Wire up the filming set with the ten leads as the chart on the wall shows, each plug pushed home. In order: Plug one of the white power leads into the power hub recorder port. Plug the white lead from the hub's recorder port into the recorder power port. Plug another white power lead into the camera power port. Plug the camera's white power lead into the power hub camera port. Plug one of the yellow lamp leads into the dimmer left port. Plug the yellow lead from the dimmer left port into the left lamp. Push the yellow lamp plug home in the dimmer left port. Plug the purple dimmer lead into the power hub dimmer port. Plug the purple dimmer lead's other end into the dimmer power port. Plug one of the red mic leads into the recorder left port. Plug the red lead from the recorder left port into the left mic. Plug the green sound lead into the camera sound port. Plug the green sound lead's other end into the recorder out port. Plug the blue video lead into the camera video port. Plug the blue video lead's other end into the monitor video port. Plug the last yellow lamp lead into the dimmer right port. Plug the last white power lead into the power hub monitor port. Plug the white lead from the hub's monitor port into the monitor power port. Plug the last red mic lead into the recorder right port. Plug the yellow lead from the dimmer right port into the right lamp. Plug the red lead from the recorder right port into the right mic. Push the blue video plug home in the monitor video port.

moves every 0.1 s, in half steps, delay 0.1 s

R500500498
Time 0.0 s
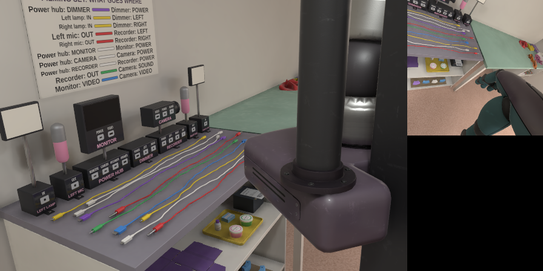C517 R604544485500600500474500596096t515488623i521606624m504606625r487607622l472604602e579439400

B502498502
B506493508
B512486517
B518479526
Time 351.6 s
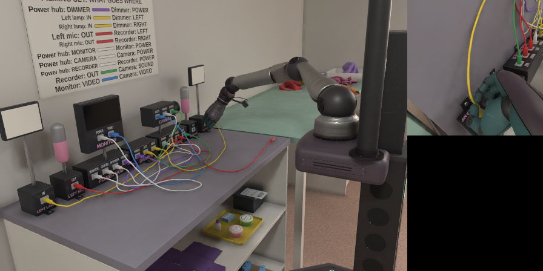C517 R506625679465574557453539421000t518537606i519553608m507544571r490540564l479539557e597552615

Rt501515491m500500497r500500497l501500498
Rm500500497r500500497l500500498
R498496500i503485490m500500497r500500497l500500498
Rm500500497r500500497l500500498
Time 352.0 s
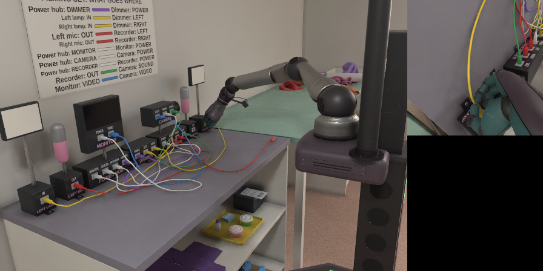C517 R506625679465574557454539421000t518537606i519553608m507544568r490540560l479539554e597552614

R496494504
R493494505t502516490i503484489m500500497r500501498l500501498
R489494507
R485494509m500501498
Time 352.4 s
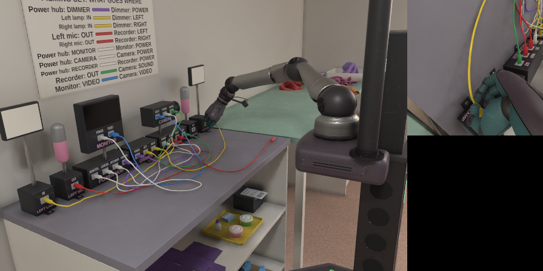C517 R506625679465574557454539421000t518538605i520552607m507544564r491540558l479540552e596552615

R481494508i503485490m500501498r499501499l500501499
R479494508
R481494508
Rt501515492r500502499l500501500
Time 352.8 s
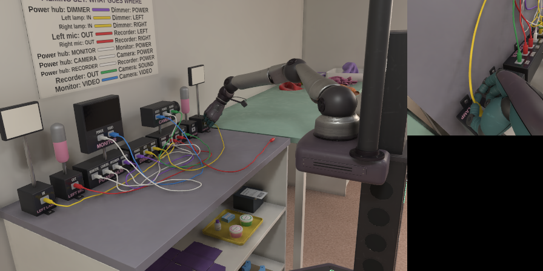C517 R505625680465575557454539420000t519538604i519552607m507545562r490541557l478541551e594553614

R485492505
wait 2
R494494501
R500496498
R502496496t501510495i502491494m500499503r500499502l501499501
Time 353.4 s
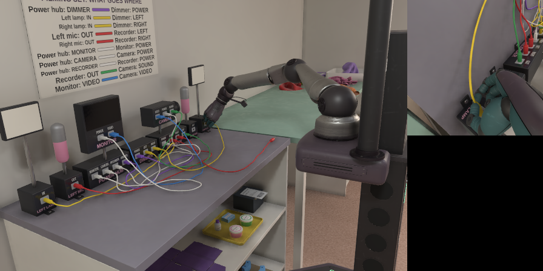C517 R505625680465574557454539421000t519538604i519552607m507545562r490543556l478542551e594553615

Rt499500500i500502499m500498507r500499504l501498505
Rt499493503i499510501m500498508r500497507
Rt499492504i498511501m499500508r500498507
Rt499492503i499509501r500499505l500500502
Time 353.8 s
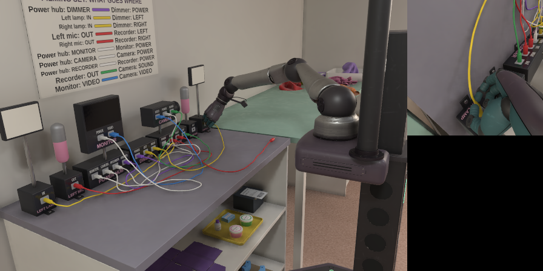C517 R505625680465574557454539421004t518533607i518561608m507543571r490540563l479540556e595552615

Rt499497500i499503500m500500502r500500502l500500502
Rm500500502r500500502
R502496498t500501499i500499500l500500502
R504494498
R506490497
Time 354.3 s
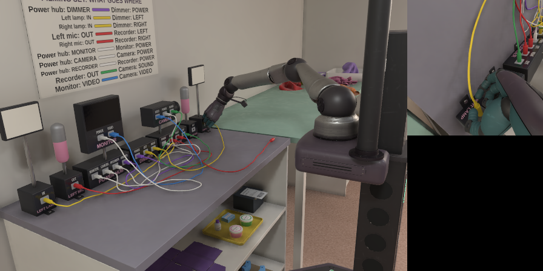C517 R505625680465574557454539421008t517530607i518564608m506543574r490540566l478540559e595552614

R515478487l500499501
R528464477500502500500
R548446462500506502500
R565436454500512502500t500498500i500501500l501500500
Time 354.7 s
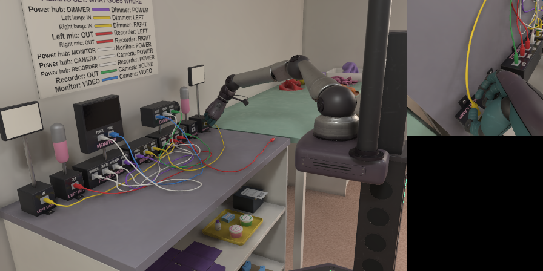C517 R508620677466574558453539421008t517531607i518564608m506543574r490540566l478539560e600547614

R567440452499524506500
R558452455499534510500
R550464461497544514500
R544472464497548514500
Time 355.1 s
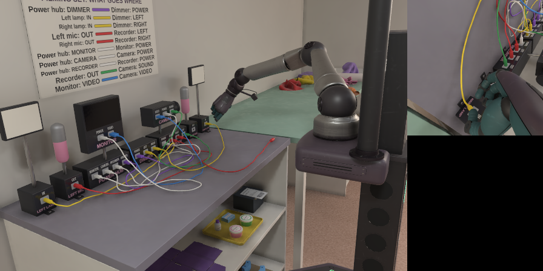C517 R518612671472573563439537430010t517529607i518565608m506543575r490540566l479539560e613534609

R543474466497550514500
R543478466499550514500
R547480466499550514500
R550482465498550516500
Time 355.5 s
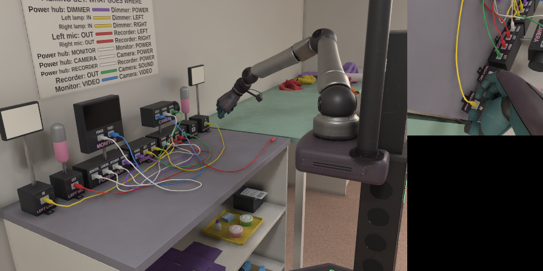C517 R525609666484572568420531448010t517529607i518565608m506543575r490540566l479539560e617522601

R552484463498550516500
R552486459498550516500
R554490457499550514500
R554492457499550514500
